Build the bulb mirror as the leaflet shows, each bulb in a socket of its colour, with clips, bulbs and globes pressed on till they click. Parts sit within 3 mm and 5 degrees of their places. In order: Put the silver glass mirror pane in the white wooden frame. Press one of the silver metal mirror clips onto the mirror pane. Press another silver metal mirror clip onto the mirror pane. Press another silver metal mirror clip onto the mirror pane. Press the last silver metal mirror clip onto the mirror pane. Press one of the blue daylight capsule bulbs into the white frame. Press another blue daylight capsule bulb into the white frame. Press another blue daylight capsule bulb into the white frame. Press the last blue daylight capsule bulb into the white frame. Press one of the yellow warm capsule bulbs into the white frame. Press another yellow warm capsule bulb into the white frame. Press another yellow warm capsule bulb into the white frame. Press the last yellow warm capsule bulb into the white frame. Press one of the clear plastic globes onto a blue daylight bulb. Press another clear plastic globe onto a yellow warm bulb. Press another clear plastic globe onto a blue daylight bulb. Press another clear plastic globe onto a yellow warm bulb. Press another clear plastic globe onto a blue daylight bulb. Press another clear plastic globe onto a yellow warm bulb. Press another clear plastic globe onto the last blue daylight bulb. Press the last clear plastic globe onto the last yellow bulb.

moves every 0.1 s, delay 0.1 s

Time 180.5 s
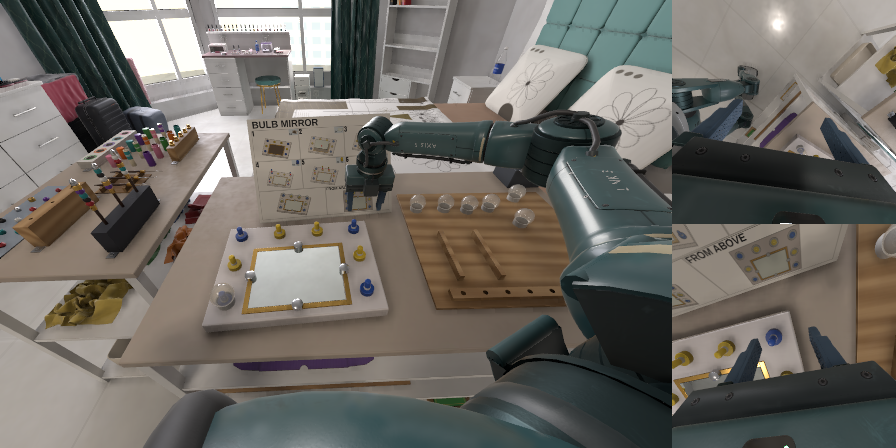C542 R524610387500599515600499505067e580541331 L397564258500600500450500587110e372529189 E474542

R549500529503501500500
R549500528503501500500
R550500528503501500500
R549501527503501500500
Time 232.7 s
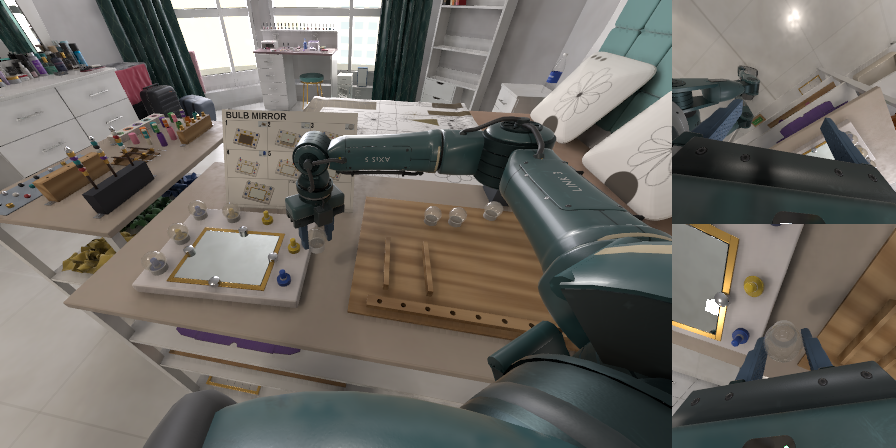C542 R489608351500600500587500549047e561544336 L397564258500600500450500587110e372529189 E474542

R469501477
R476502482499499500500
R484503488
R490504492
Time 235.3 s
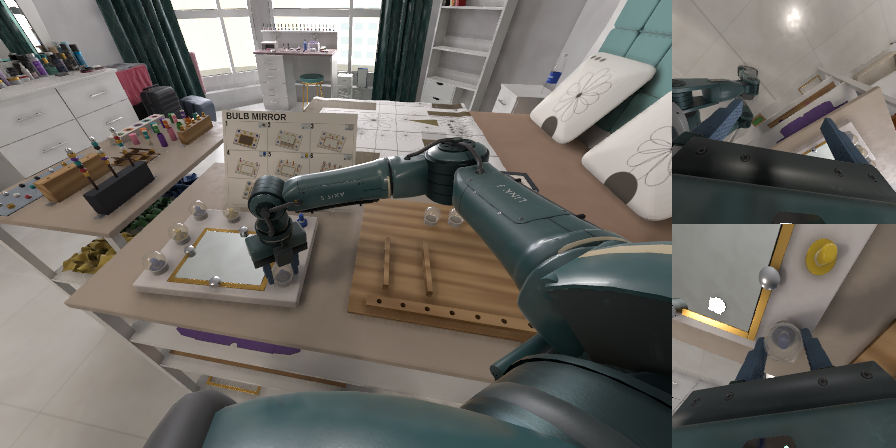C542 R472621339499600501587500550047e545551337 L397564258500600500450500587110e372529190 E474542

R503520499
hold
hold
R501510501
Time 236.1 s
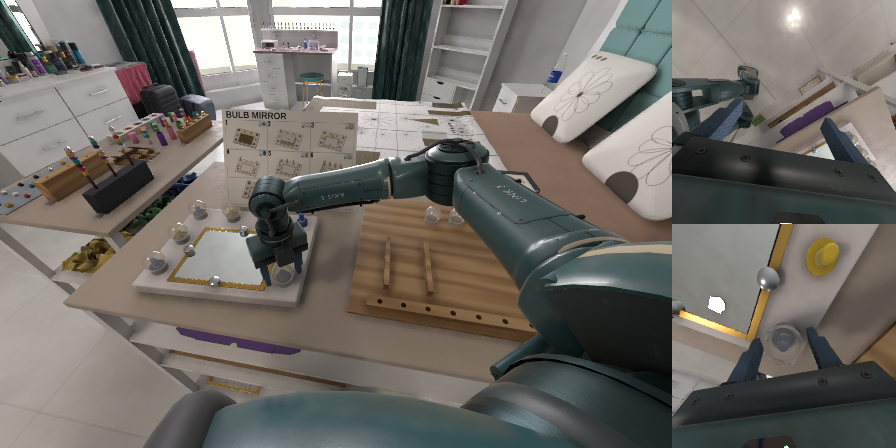C542 R472622339500600500587500549064e546552336 L397564257500600500450500587110e372529189 E474542

hold
hold
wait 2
R500486499
R502471501
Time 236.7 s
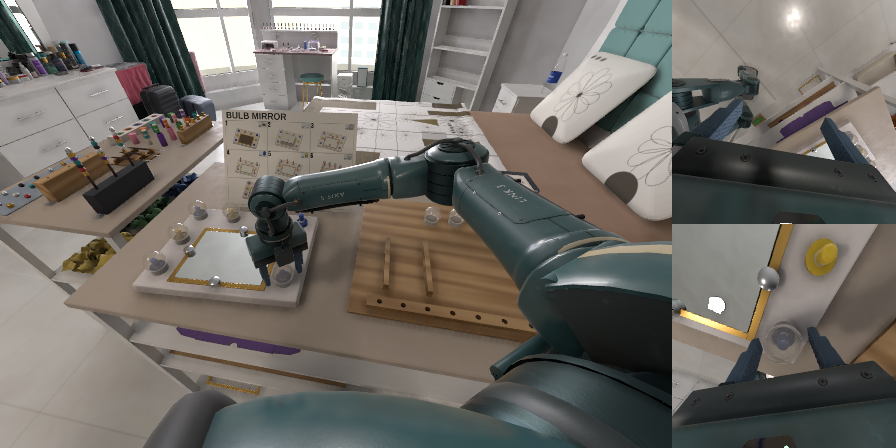C542 R472622339500600500587500549064e545551336 L397564258500600500450500587110e372529189 E474542

R515466508
R531471517500500500503
R543482524
R548493527500501499500
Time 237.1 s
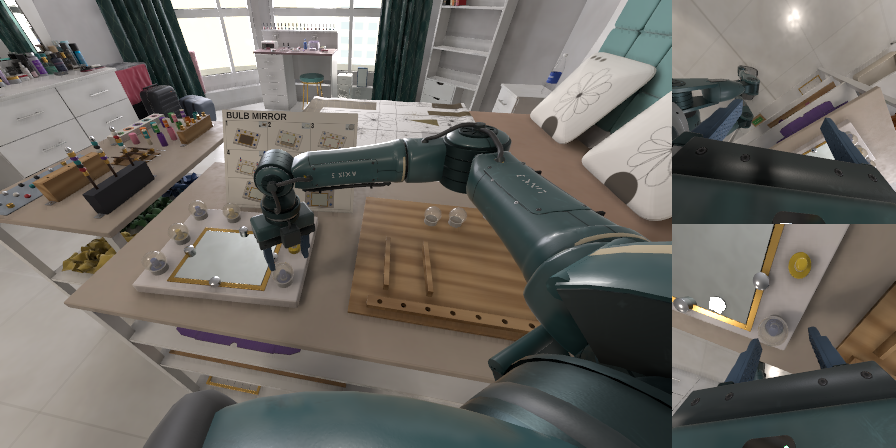C542 R478609343500600500587500549067e553545337 L397564258500600500450500587110e372529189 E474542

R550499528
R551500529
R551501529501500500500e541495488
R552501529
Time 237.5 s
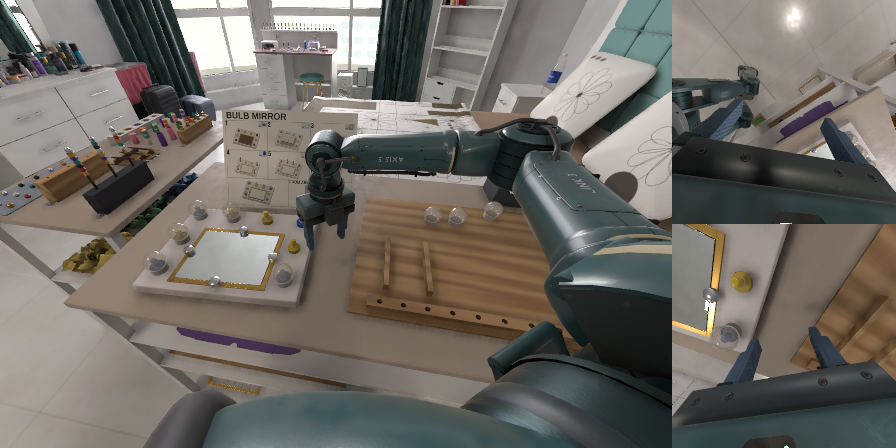C542 R499607354500600499587500549067e571544334 L397564258500600500450500587110e372529189 E474542

R551500529
R552500529500501499500
R551500529
R551501528
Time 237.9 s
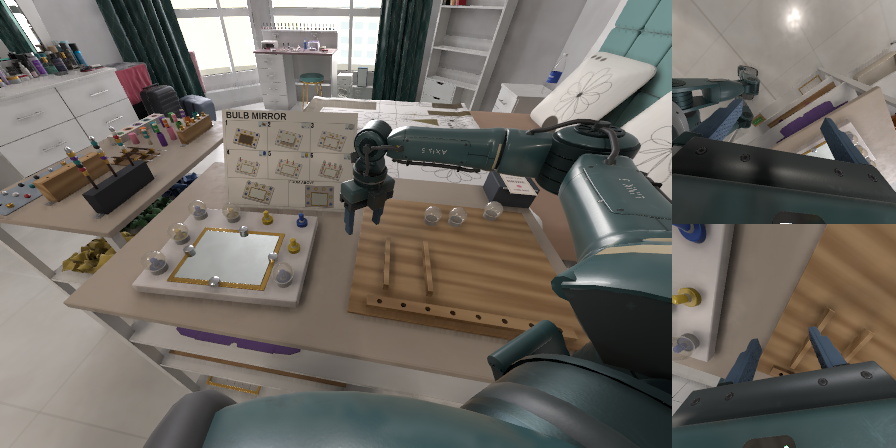C542 R521607366500600500588500548067e585543328 L397564258500600500450500587110e372529189 E474542

R551501529501501500500
R552500529
R551500529
R552500529
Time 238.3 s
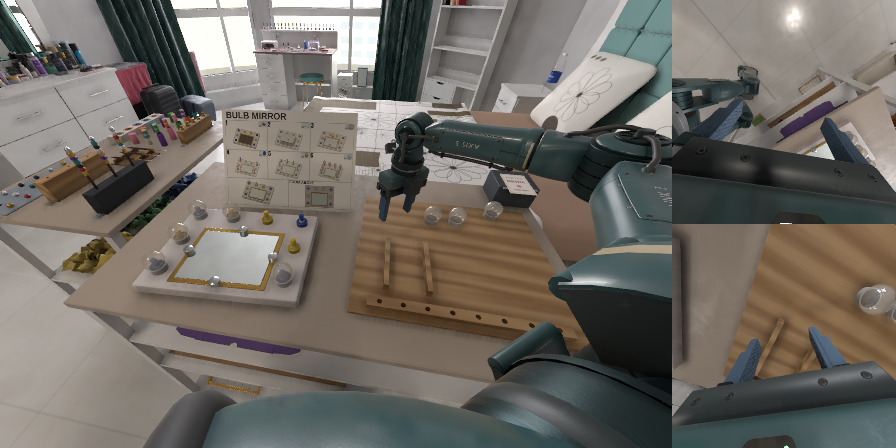C542 R543607377500600500588500547067e593543323 L397564258500600500450500587110e372529189 E474542

R551501529e504498497
R550503528501501499500e501498499
R542507524
R533512519
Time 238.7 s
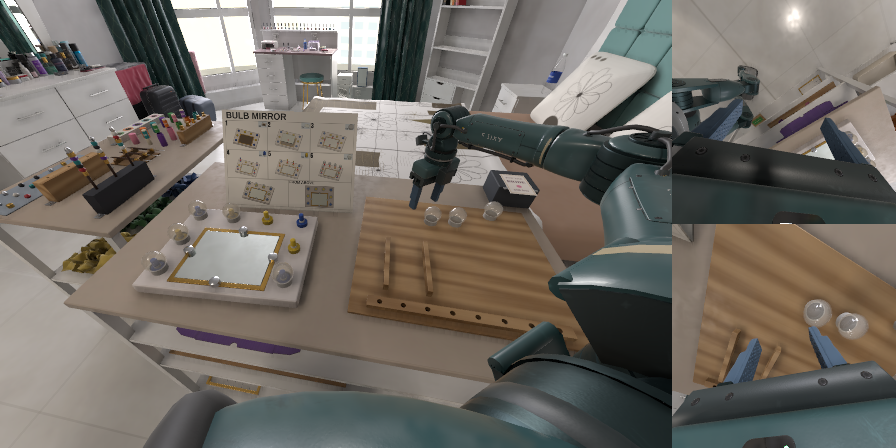C542 R564608389500600500588500547067e595543322 L397564258500600500450500587110e372529189 E474542

R520516512
R510516506
R502510502
hold
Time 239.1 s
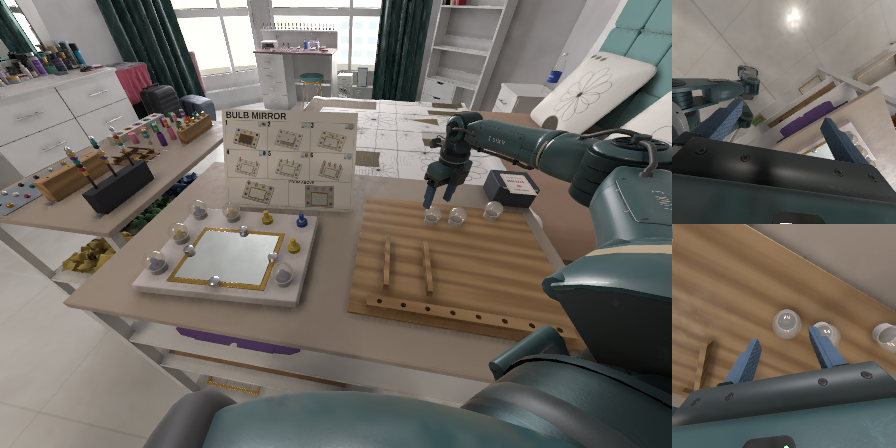C542 R574613394500600500589500547067e593545323 L397564258500600500450500587110e372529189 E474542

hold
hold
hold
R502508501e497499502 Le500496499
R503517502
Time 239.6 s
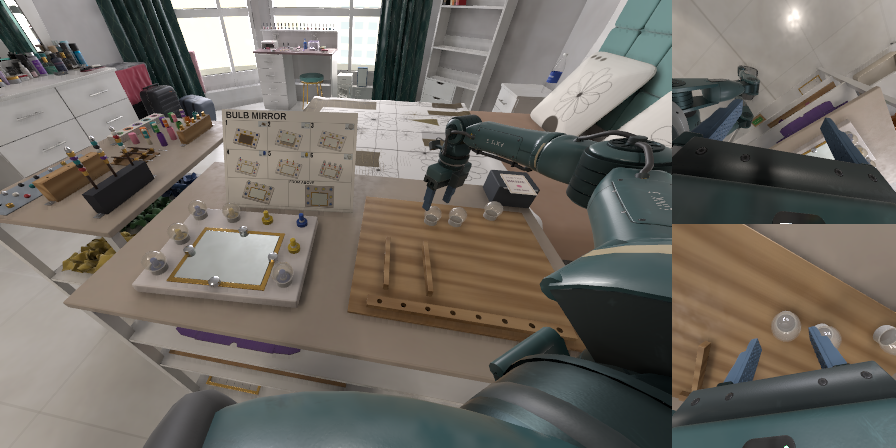C542 R574614395500600500589500547067e593545324 L397564258500600500450500587110e372529189 E474542

R502522502
R500523501
R500520500
R500517500
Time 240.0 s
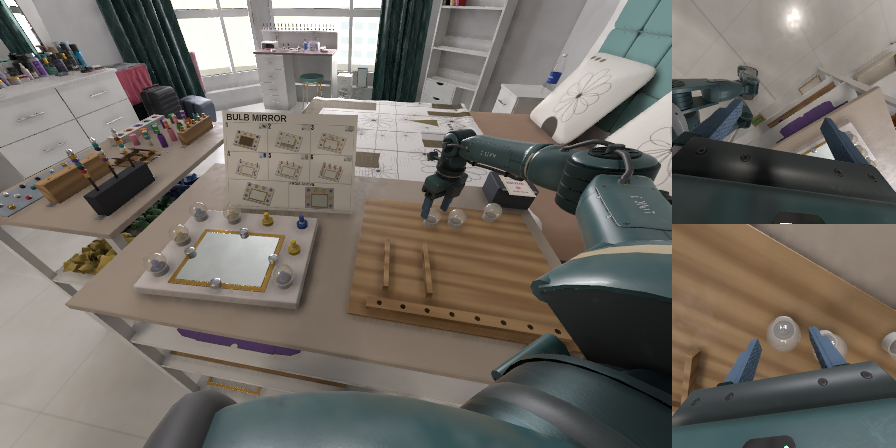C542 R575624395500600500588500547067e591549325 L397566258500600500450500587110e372530189 E474542

R500510500
hold
hold
R500499500500500500466
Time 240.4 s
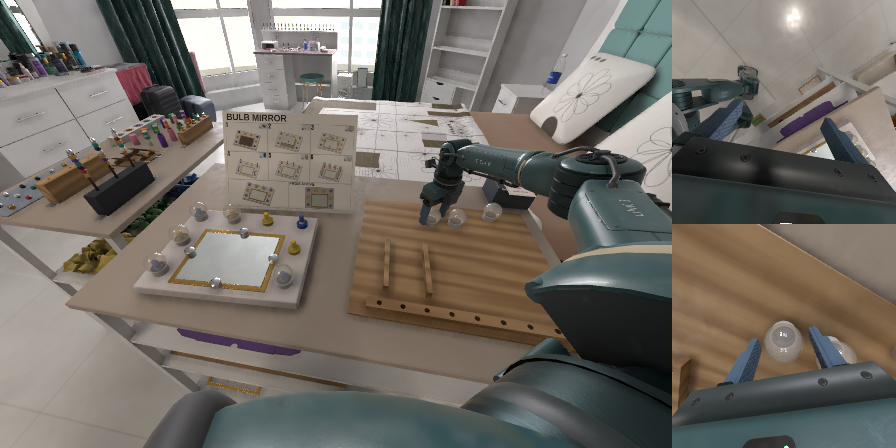C542 R575628395500600500588500547067e590551325 L397565258500600500450500587110e372530189 E474542

hold
hold
hold
hold
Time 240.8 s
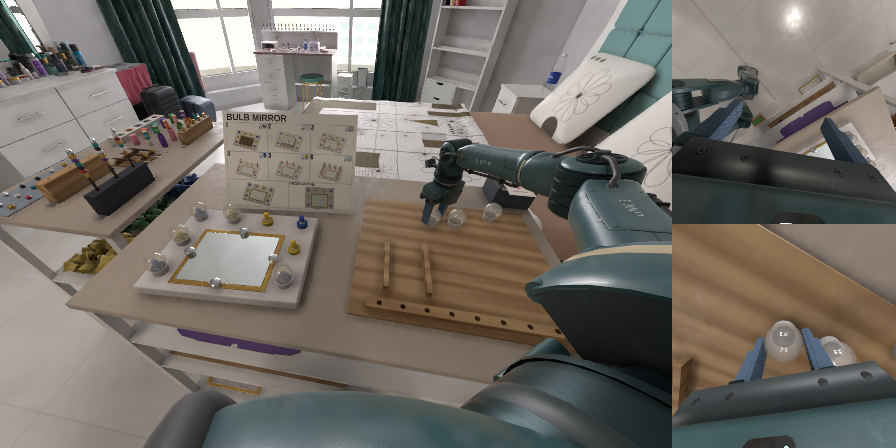C542 R575628395500600500588500547048e590551325 L397565258500600500450500587110e372530189 E474542

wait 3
R500487500
R499472499
R493459497
R483457494500501500500
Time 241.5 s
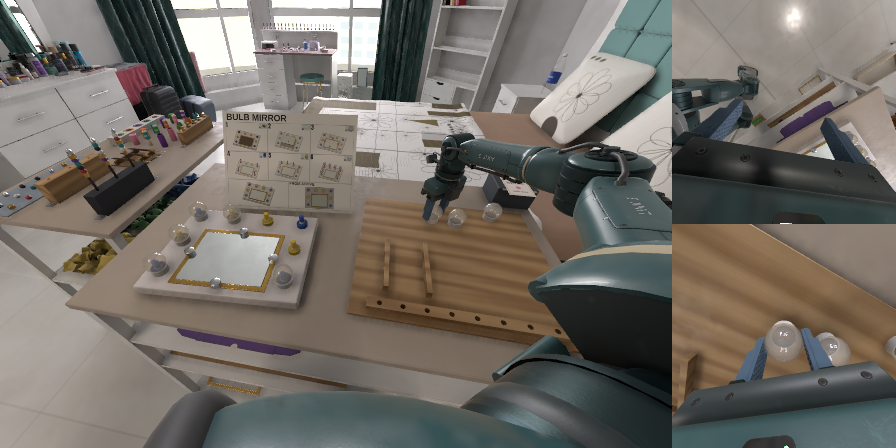C542 R575623395500600500588500547048e591549324 L397565258500600500450500587110e372530189 E474542

R467468489499505501500
R454483485499508501500
R447495483499508500500
R446499482499508500500
